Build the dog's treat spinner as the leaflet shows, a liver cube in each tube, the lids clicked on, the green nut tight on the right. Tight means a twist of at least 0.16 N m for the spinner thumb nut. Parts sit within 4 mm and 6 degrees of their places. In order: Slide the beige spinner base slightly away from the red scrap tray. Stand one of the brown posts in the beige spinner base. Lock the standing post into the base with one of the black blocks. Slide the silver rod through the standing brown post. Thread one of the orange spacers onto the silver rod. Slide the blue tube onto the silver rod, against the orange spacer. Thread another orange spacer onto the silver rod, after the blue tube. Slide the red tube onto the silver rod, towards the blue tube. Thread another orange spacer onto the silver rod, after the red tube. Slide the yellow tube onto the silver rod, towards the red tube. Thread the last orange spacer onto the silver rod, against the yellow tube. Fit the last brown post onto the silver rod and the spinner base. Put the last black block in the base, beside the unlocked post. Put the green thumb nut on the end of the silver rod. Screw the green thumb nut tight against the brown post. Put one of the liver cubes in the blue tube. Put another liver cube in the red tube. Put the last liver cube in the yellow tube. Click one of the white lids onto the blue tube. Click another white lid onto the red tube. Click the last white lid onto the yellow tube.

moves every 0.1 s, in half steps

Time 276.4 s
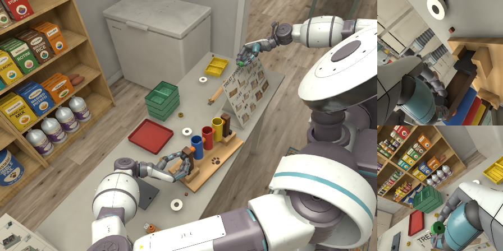C549 R559696520441532426437539567015t522532653i523578654m509556579e703640484 L480729400569500572437450560018t521464653i534427654m508425654e448659281

R516528395454510484500
R510536396453510482500
R507544399452510481500
R501550400453510478500
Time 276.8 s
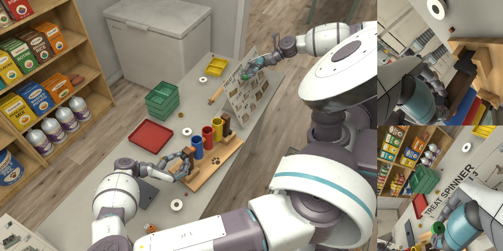C549 R562702498437514423449567554015t522532653i523578654m509556579e707635480 L480729400569500572437450560018t521464653i534426654m508425654e448659281

R494556404452510476500
R487562409455510474500
R476570418461510475500
R462574429469508477500
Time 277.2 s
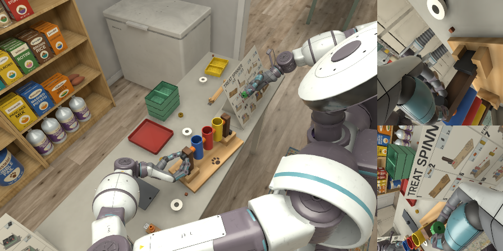C549 R559714480433501426466588532015t522532653i523578654m509556579e702633485 L480729400569500572437450560018t521464653i534426654m508425654e448659281

R447574443479504482500
R438568454490502488500
R440546462497502492500
R454522465
